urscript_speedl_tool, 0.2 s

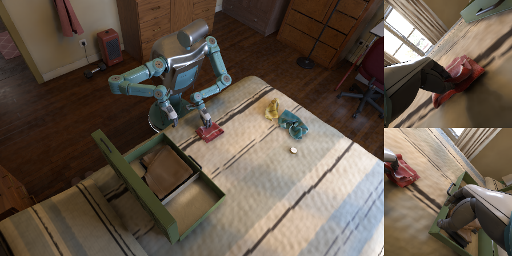R -43 1213 984, -5 100 6, 66 7 -75, 42, tips 15 18 124, 21 75 126, 4 75 125. L 205 1380 1098, 16 97 -18, -64 24 73, 2, tips 15 -43 124, 22 -59 126, 4 -60 125. Base. Camera 1409, 6 79 61, 100 -7 0

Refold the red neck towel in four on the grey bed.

speedl(in_tool([0.000, 0.000, 0.000, 0.00, 0.00, 0.00]), a=5) # right
rq_move(143) # right
set_thumb([0.000, 0.000, 0.000]) # right
set_index([0.000, 0.000, 0.000]) # right
set_middle([0.000, 0.000, 0.000]) # right
speedl(in_tool([0.001, -0.031, -0.055, 0.13, 0.02, 0.00]), a=5) # left
rq_move(255) # left
set_thumb([0.000, 0.000, 0.000]) # left
set_index([0.000, 0.000, 0.000]) # left
set_middle([0.000, 0.000, 0.000]) # left
set_base([0.000, 0.000, 0.00])
